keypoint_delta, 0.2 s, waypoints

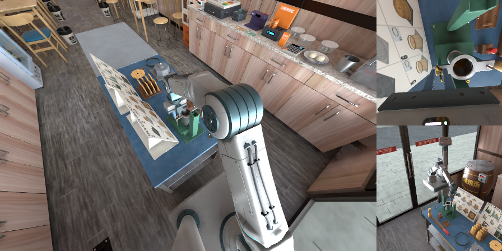R -66 589 429, 0 100 -2, 83 1 56, 18. Base. Head 56 59. Camera 1533, 0 85 52, 100 0 0

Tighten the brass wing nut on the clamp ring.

R500505499515500510485499490 B500500500
